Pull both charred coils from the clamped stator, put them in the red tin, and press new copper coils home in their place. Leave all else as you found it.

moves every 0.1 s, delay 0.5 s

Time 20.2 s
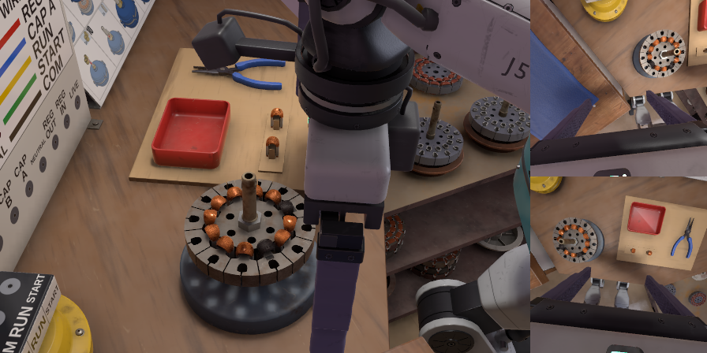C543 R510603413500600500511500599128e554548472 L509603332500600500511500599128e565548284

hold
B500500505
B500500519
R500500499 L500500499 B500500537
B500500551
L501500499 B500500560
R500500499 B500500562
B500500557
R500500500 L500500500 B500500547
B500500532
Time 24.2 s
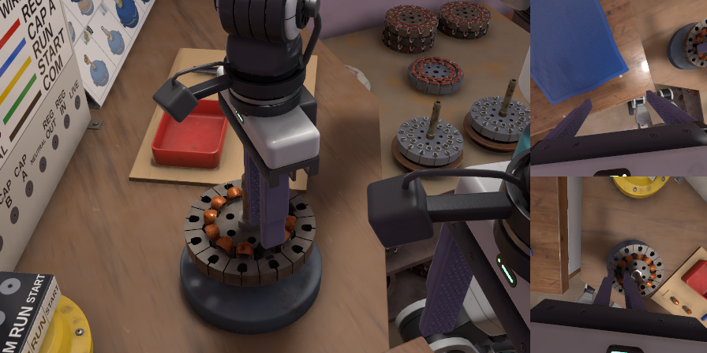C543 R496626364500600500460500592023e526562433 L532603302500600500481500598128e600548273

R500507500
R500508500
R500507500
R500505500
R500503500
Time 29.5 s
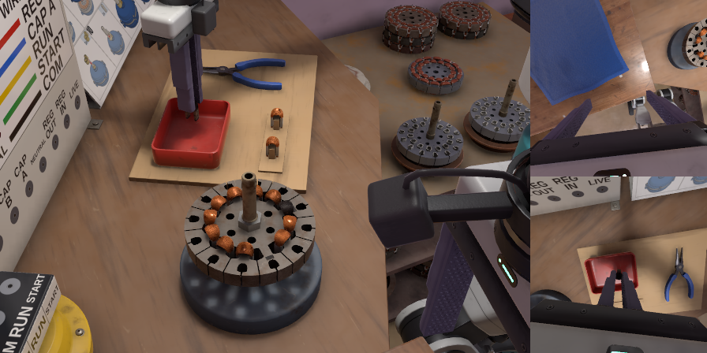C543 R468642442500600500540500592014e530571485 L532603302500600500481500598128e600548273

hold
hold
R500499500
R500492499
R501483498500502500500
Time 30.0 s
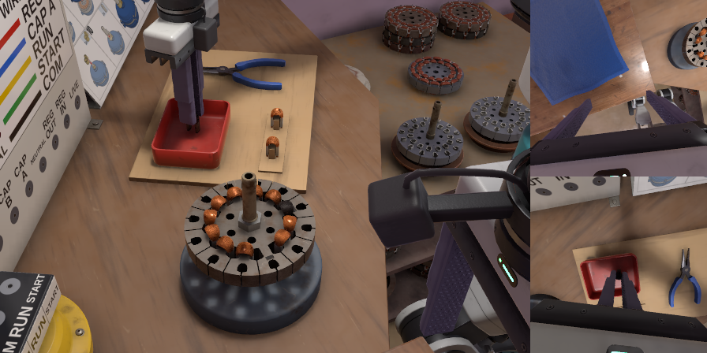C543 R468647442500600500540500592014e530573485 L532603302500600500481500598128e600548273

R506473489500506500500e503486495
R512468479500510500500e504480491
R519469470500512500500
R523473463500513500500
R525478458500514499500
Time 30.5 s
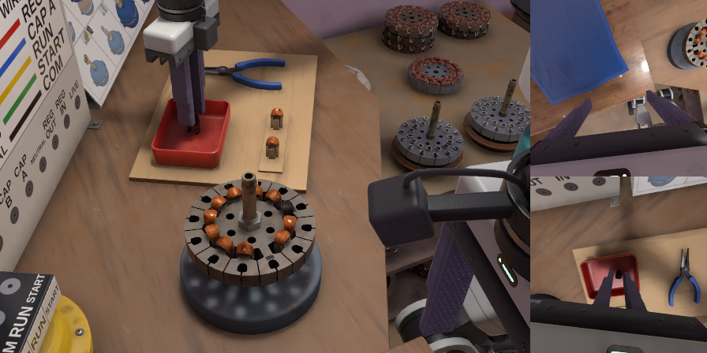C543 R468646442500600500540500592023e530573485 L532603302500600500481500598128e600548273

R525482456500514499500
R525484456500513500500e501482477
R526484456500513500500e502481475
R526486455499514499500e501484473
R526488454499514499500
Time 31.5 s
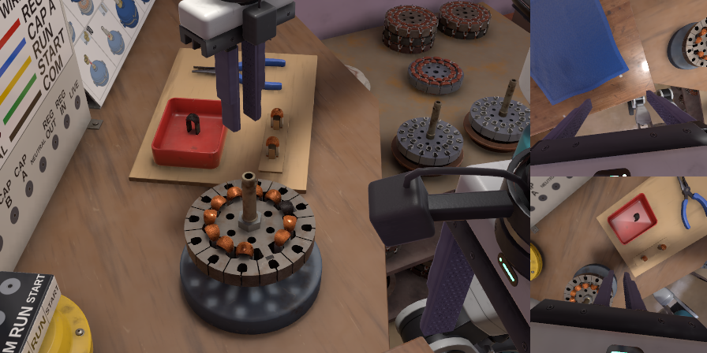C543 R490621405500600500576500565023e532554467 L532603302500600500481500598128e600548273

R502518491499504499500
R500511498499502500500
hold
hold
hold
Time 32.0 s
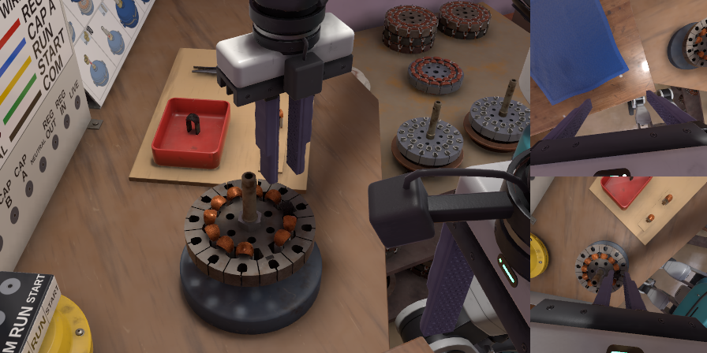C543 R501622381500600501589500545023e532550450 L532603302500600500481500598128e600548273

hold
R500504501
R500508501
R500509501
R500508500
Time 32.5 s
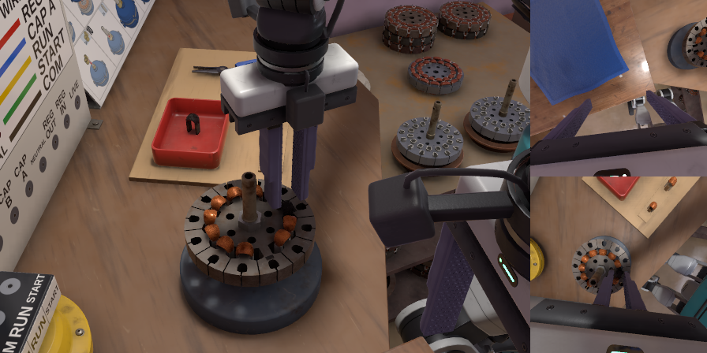C543 R502627379500600500591500541023e531551448 L532603302500600500481500598128e600548273

R500506500
R500504500
hold
hold
R500500500500500500477
hold
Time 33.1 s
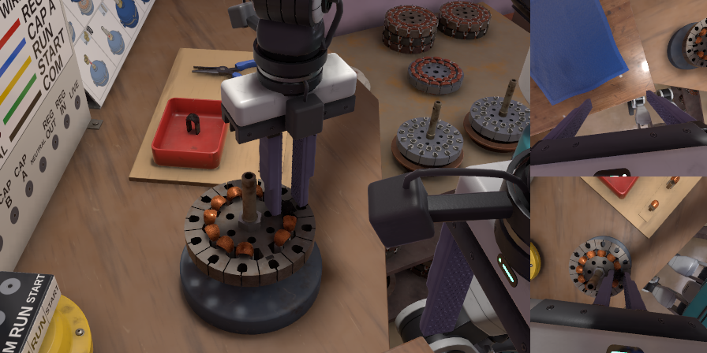C543 R502631379500600500591500541023e530553448 L532603302500600500481500598128e600548273

hold
hold
hold
hold
R500499500
R500497500
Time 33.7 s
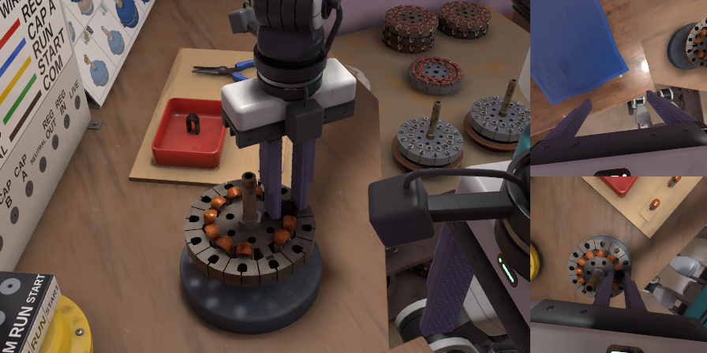C543 R502632379500600500591500541017e530553449 L532603302500600500481500598128e600548273

R500495500
R500490500
R500488500
R500487500
R500484501501499500500
R497479506501497500500
R493476512500494500500
R487479523500491500500
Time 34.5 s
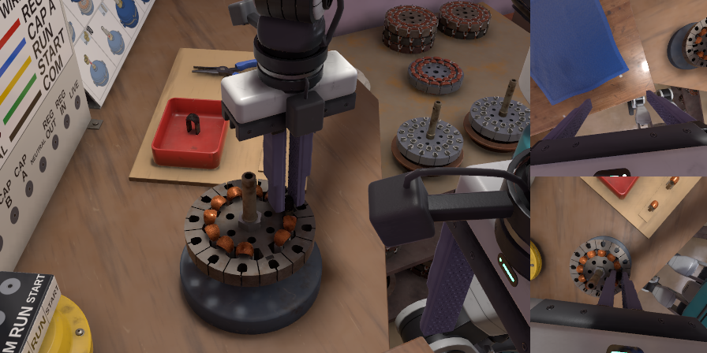C543 R502629379500600500591500541014e530552449 L532603302500600500481500598128e600548273

R481486534500489500500e501500522
R476495539500488500500e499504525
R473503541500488500500e497510525
R473508541501488500500e496513523
R473510540501488500500e496513521
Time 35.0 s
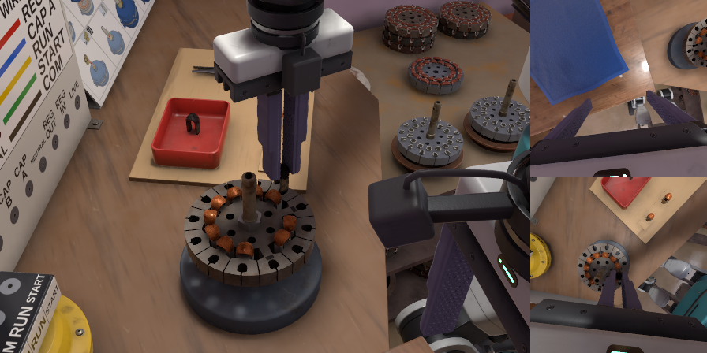C543 R500618383500600500588500547014e532550450 L532603302500600500481500598128e600548273

R473512539501488500500e497513519
R473514539500487500500e497514518
R474517538500487500500
R475520536501488501500
R478524531501489501500
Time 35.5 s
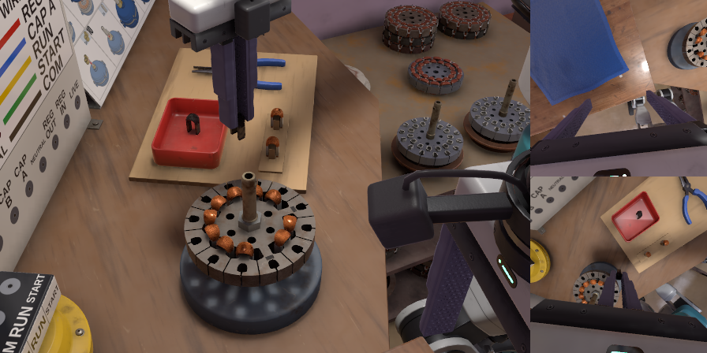C543 R486618405500600500575500566014e531554464 L532603302500600500481500598128e600548273

R483526524500490501500
R490523514500492501500
R496517506500495500500
R499509501
hold
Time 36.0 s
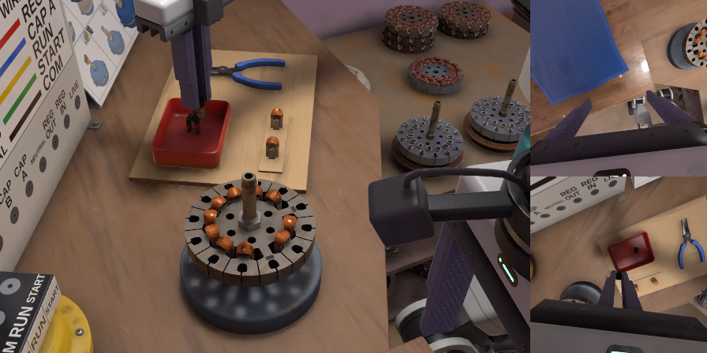C543 R472627426500600500557500582014e529562474 L532603302500600500481500598128e600548273

hold
R500507500
R500514500
R500518500
R500518500
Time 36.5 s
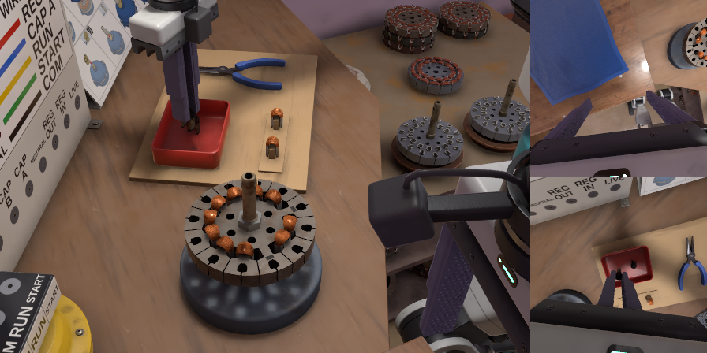C543 R468637431500600500548500588014e527569477 L532603302500600500481500598128e600548273

R500515500
R500510500
R500505500e500498499
R500503500500500500510
R500501499500500501509
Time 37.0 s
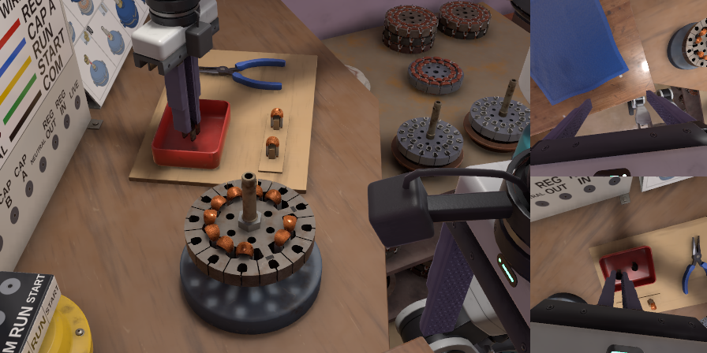C543 R468643431500600500548500587014e527571478 L532603302500600500481500598128e600548273

hold
R500499500500500500500
R500498500
R500493500
R501485500500498500500
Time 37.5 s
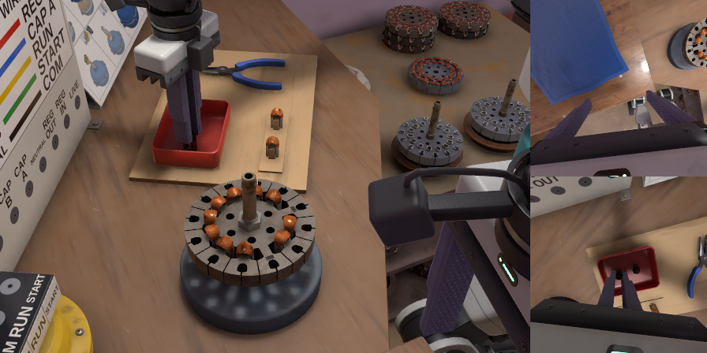C543 R468647431500600500548500587014e526572478 L532603302500600500481500598128e600548273

R509478499500495500500
R518474498500491500505
R529476497500488500500
R539483496500487500500
R545493496500487500500
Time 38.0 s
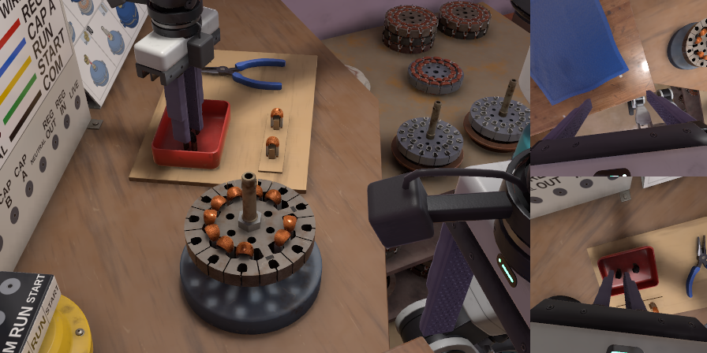C543 R468645431500600500548500588023e527571478 L532603302500600500481500598128e600548273

R546501496500487499500e515496519
R539512496500488499500e511499514
R530520496500489499500
R518521498500492499500
R507517500500495499500
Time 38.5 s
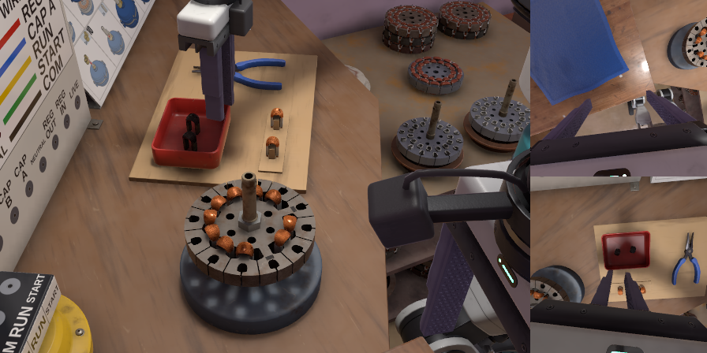C543 R483634430499600500530501595028e532566485 L532603302500600500481500598128e600548273

R502509500
hold
hold
R500504500
R499508499
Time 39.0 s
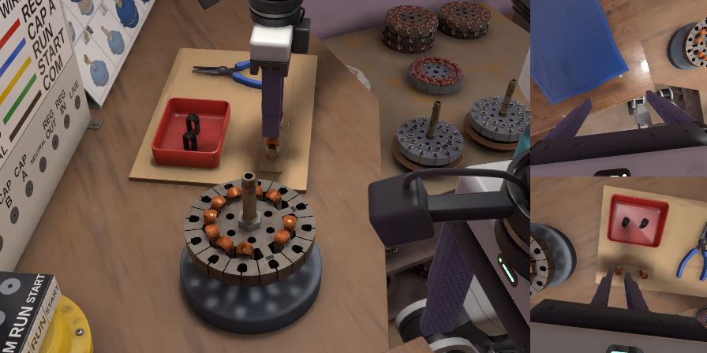C543 R499641428499600500510500599028e538567493 L532603302500600500481500598128e600548273

R499510500
R500509500
R500507500
R500505500
hold
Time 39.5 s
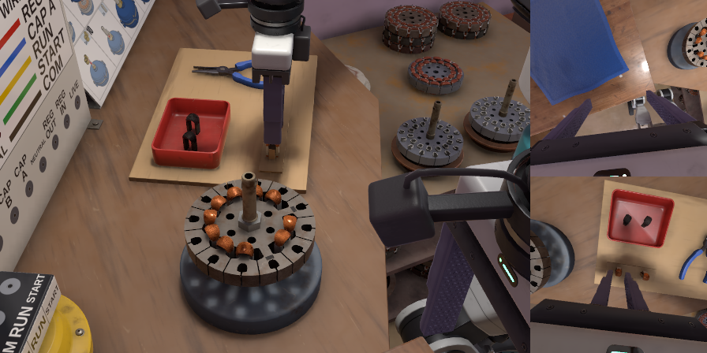C543 R499644428500600500509500600028e537568493 L532603302500600500481500598128e600548273

hold
R500499500500500500472
hold
hold
hold
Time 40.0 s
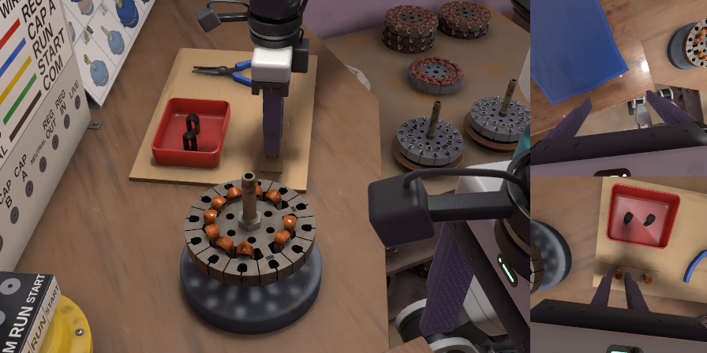C543 R499648428500600500509500600028e536570493 L532603302500600500481500598128e600548273

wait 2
R500499500
R500493500
R500485499
R501476493500497500500
R502470486501494500500e499484488
R503468475501493500500e495481479
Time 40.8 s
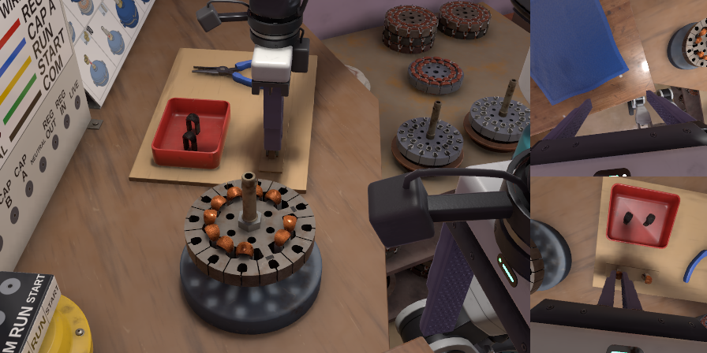C543 R499648428500600500509500600013e536570493 L532603302500600500481500598128e600548273

R504470466500492500500e492482472
R504474460500491500500e491484468
R504477457500491500500e490487465
R505479456500491500500e491488463
R505481455499491500500e493489461
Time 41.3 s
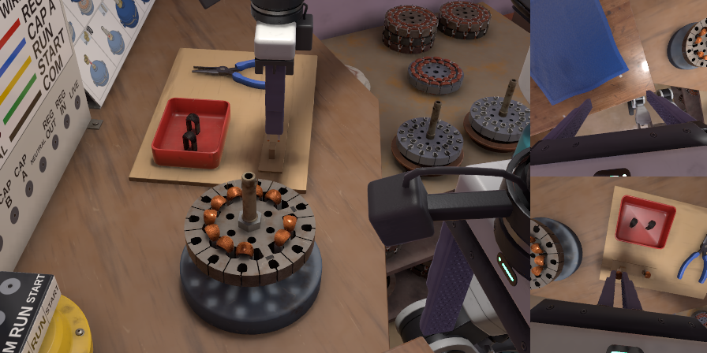C543 R499636424499600500504500600013e536566490 L532603303500600500481500598128e600548273

R504483454499491500500e494491460
R502484454499491500500e495494457
R500487453500491500500e496497455
R497491453500491500500e497501454
R493497457499492500500e498505457
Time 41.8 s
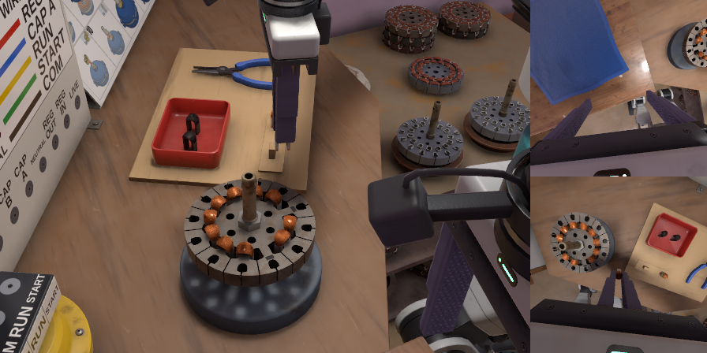C543 R502622401500600501487499599013e531557472 L532603302500600500481500598128e600548273

R489504464499493500500
R486513474499494501500
R486520483500494501500
R490521492500496501500
R496518497499498500500
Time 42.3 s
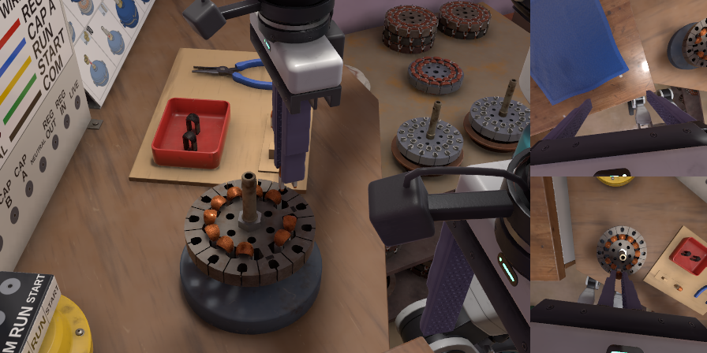C543 R502615375500600501470499595013e529554447 L532603302500600500481500598128e600548273

R499510500
hold
hold
hold
R500501501
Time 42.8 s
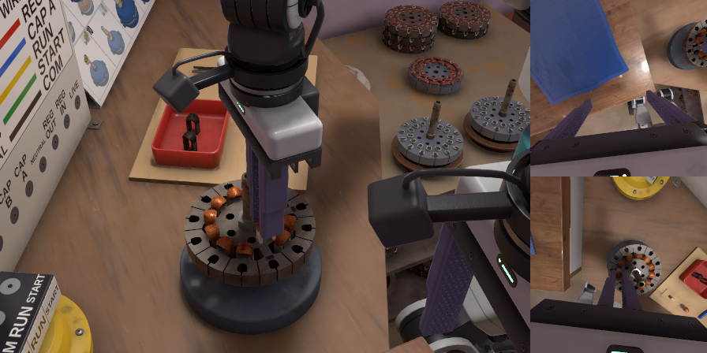C543 R496624364500600501460499592013e527561432 L532603302500600500481500598128e600548273

R500503501
R500504501
R500505501
R500506500
R500506500
R500505500
R500505500
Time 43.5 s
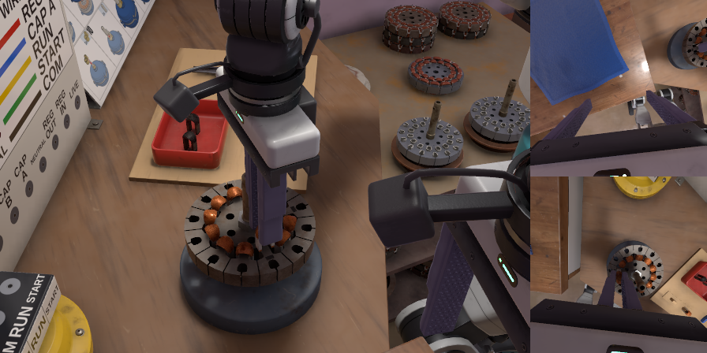C543 R496626364500600500460500592013e526563433 L532603302500600500481500598128e600548273

R500505500
R499505500
R499505500
R500505500
R500504500500500501500
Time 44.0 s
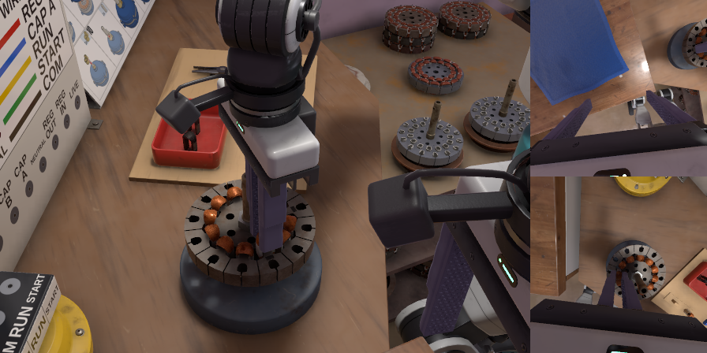C543 R496629364501600500460500592013e525564434 L532603302500600500481500598128e600548273

hold
hold
R499500500500500500510
R499500501500500500508
hold
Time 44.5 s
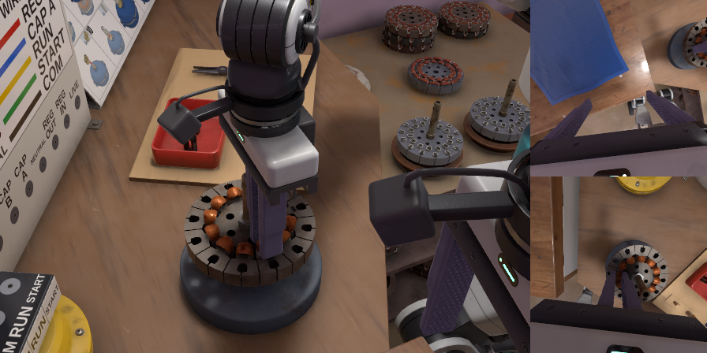C543 R496631364501600500460500592013e525565434 L532603302500600500481500598128e600548273

hold
R500500500
hold
hold
R500498499
R500496499
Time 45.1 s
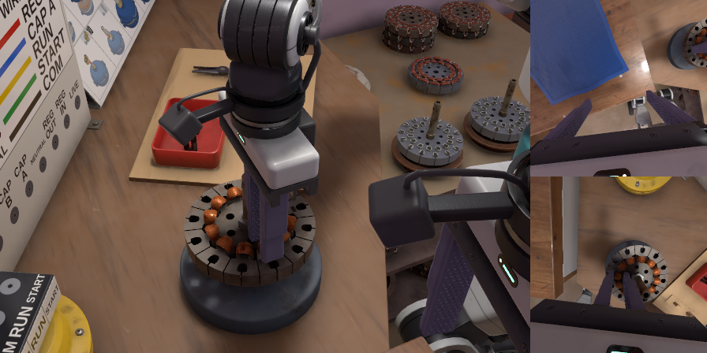C543 R496632365500600500460500592021e525565434 L532603302500600500481500598128e600548273

R501495500
R500495500
hold
R500499500
hold
R500500500500500500478
R500500500
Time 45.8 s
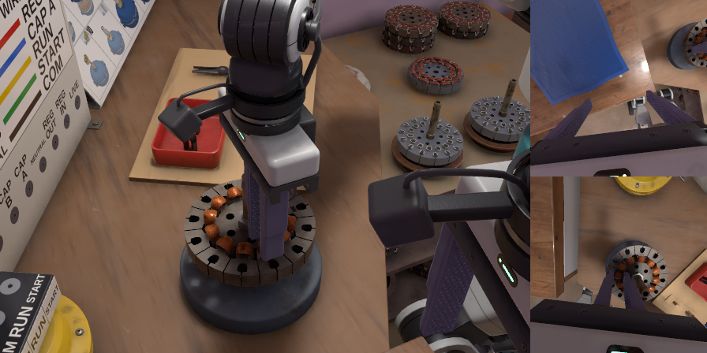C543 R496630364500600500460500591021e525564434 L532603302500600500481500598128e600548273

hold
hold
hold
hold
R500501500
R500503500
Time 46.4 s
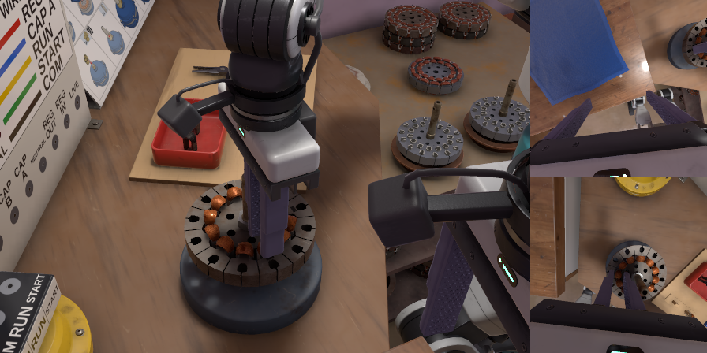C543 R496630364500600500460500591018e525564434 L532603302500600500481500598128e600548273

R500505500
R500507500
R500510500
R500512501
R500515501
R500517500e499503498
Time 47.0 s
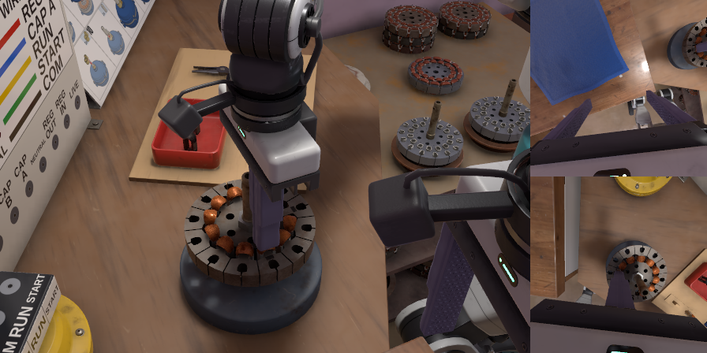C543 R496630364500600500460500592000e525564434 L532603302500600500481500598128e600548273

R500519500
R500521501
R500524501
R499502500501500499500
hold
